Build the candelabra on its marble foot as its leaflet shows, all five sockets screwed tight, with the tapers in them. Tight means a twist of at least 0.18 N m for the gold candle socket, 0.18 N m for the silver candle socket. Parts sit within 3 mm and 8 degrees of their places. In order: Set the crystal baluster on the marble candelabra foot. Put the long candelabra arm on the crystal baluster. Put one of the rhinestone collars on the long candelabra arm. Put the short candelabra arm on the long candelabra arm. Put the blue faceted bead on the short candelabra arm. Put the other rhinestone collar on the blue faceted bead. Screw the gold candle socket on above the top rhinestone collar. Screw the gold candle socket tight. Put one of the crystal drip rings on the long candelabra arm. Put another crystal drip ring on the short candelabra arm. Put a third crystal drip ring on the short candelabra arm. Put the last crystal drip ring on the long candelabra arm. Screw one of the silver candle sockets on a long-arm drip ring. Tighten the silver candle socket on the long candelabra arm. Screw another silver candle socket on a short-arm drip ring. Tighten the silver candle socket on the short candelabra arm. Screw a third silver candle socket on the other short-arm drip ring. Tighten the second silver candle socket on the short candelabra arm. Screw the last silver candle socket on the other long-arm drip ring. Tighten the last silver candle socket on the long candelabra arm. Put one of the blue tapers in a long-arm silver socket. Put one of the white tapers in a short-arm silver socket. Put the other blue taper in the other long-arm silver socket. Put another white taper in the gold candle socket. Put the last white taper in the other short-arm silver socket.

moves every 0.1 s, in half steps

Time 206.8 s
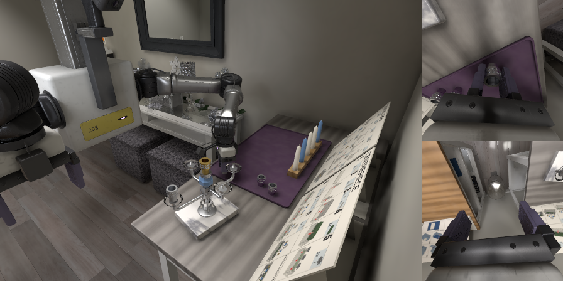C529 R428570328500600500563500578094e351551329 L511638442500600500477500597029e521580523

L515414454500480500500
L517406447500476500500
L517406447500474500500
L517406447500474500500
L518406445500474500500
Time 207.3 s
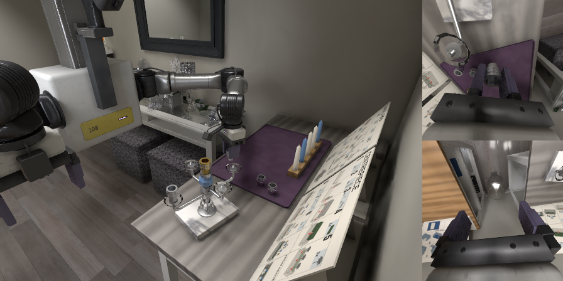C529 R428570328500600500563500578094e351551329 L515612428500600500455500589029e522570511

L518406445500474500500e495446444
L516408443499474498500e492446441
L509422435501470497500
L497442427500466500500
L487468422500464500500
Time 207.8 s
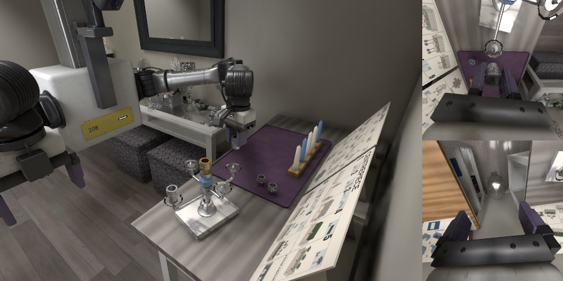C529 R428570328500600500563500578094e351551329 L517591410500600500431500572029e520558493

L480488422500462500500
L474506422499462498500
L470516422499462498500
L468524422500462500500
L468528429498464501500
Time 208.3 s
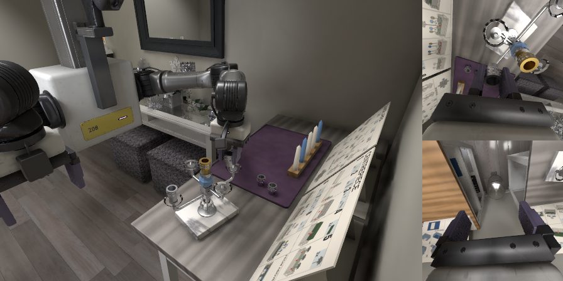C529 R428570328500600500563500578094e351551329 L509595389500600501410499543029e512557472

L473526444497472499500
L481518460499482498500
L491510480500490500500
hold
hold
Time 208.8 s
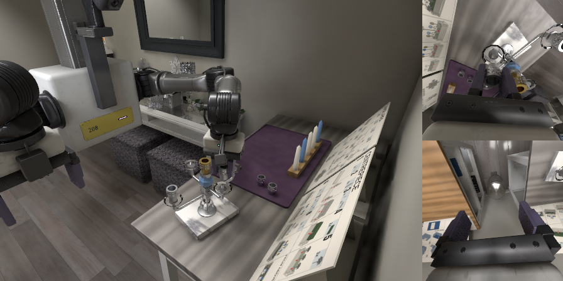C529 R428570328500600500563500578094e351551329 L506598382500600500405500532029e508559463

hold
hold
hold
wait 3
L496506489
L494510479
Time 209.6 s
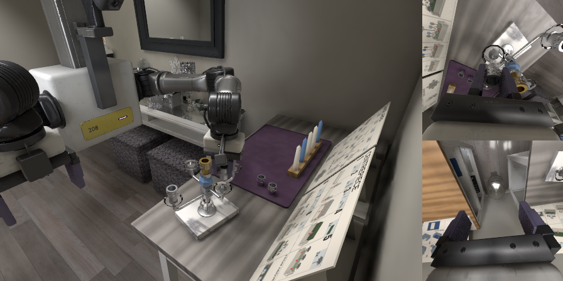C529 R428570328500600500563500578094e351551329 L506598381500600500405500532029e507559462

L494512483
L498512494
L501512502
L501512502
L500512500
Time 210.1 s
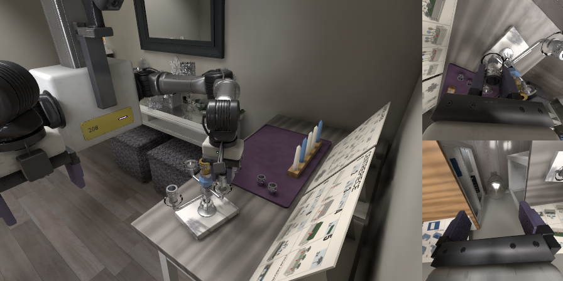C529 R428570328500600500563500578094e351551329 L505602379500600500405500532029e506561460

L500512500
L500508500
hold
hold
L500502500500544500500
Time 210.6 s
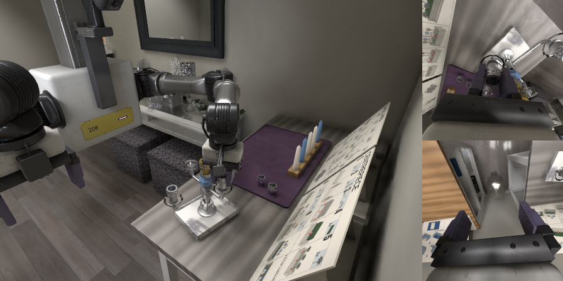C529 R428570328500600500563500578094e351551329 L505603379500600500405500532029e507562460

L500502500500586500500
L500502500500600500500
L500502500499602498500
L500502500499604498500
L500502500500604500500
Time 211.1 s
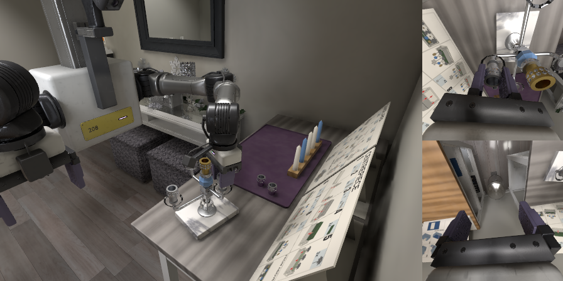C529 R428570328500600500563500578094e351551329 L505603379500600500466500594029e507563460

L498502501500602500500
L498502501500602500500
L499502503500604500500
L499502503500604500500
L499502503500602500500
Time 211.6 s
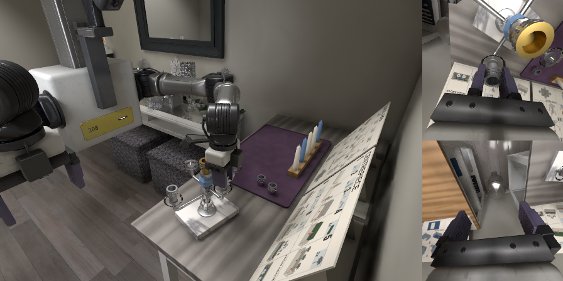C529 R428570328500600500563500578094e351551329 L505603378500600500559500581029e507564460

L499502503500602500500
L499502503500604500500
L499502504500596500510
L499502504500560500508
hold
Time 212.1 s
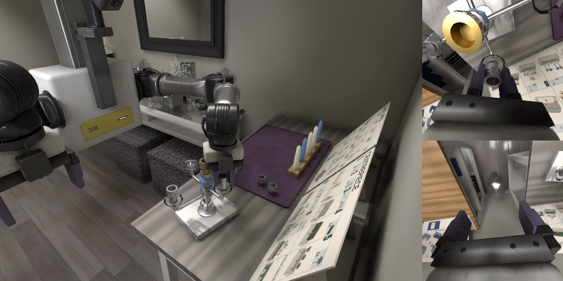C529 R428570328500600500563500578094e351551329 L505603378500600500599500510029e507564460

hold
hold
hold
L501498497
hold
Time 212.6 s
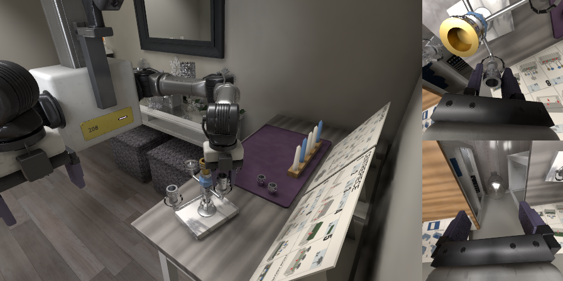C529 R428570328500600500563500578094e351551329 L505604379500600500600500509037e507564460

hold
hold
L500500500500454500500
L500500500500410500500
L500500500500394500500
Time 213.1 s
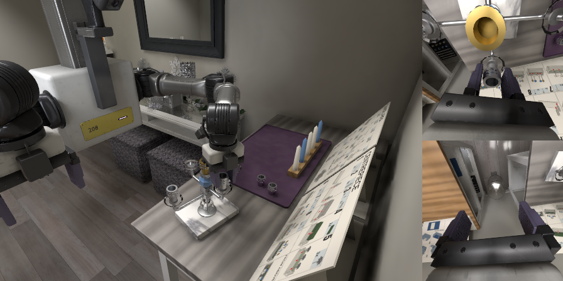C529 R428570328500600500563500578094e351551329 L505604379500600500587500550037e507564460

L500500500500392500500
L500500500500390500500
L500500500500390500500e499490504
L500500500500392500500
L500498500500392500500
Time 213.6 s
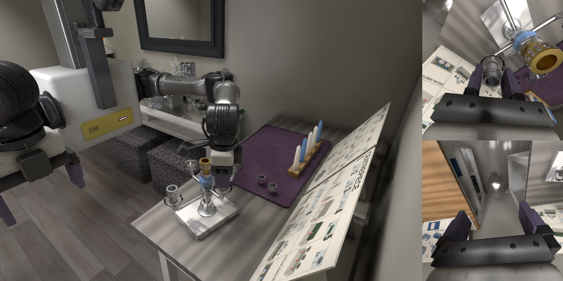C529 R428570328500600500563500578094e351551329 L505604379500600500501500600037e507563460

L500498500498392501500
L500500500498392501500
L500502500501392502500
L500500500501392502500
L500500500500392500500
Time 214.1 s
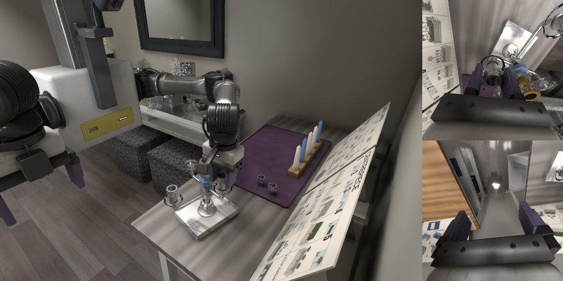C529 R428570328500600500563500578094e351551329 L505603379500600500415500553037e507562460

L500500500500392500500
L500500500500390500500
L500500500500390500500
L500500500500392500500
L500500500500392500500
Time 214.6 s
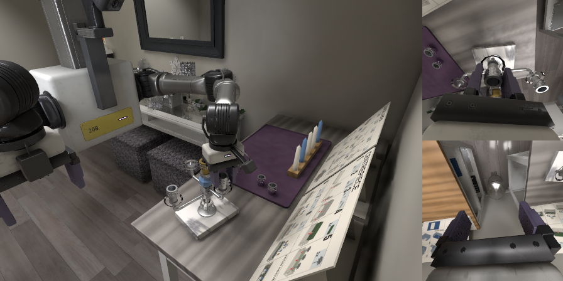C529 R428570328500600500563500578094e351551329 L505604379500600500411500454037e506561461

L500500500500392500500
L500500500500392500500
L500498500500392500500
L500498500500392500500
L500500500501392502500
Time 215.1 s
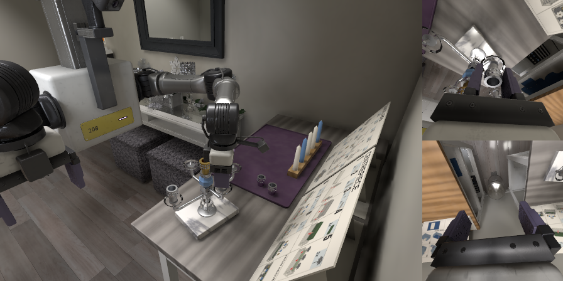C529 R428570328500600500563500578094e351551329 L505603379501600500483500402037e506560461

L500502500501390502500
L500500500500392500500
L499500498500392500500e497486499
L500500500500392500500
L500498500500398500463
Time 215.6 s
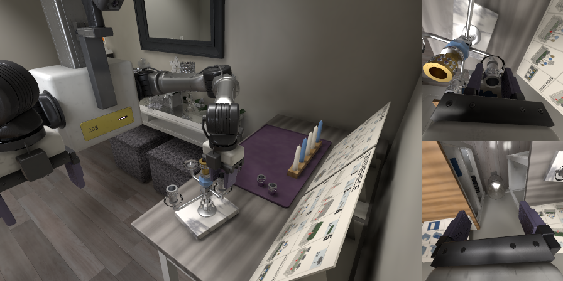C529 R428570328500600500563500578094e351551329 L505604379500600500581500442037e506557460

L500500500500436500500
L500500500500478500500
hold
hold
L500500500
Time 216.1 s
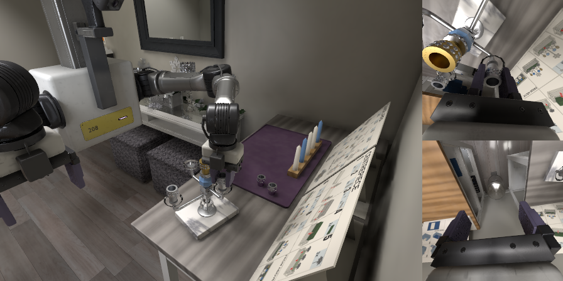C529 R428570328500600500563500578094e351551329 L505603379500600500591500458029e506557461

hold
hold
L500500500500546500500
L500500500500592500500
L500500500500608500500
L500500500500608500500
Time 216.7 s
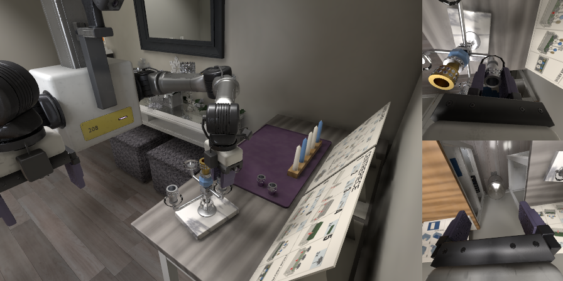C529 R428570328500600500563500578094e351551329 L505604379500600500547500412029e506558460

L500500500500610500500
L500500500500610500500
L500500500500610500500
L500500500500610500500
L500500500500610500500
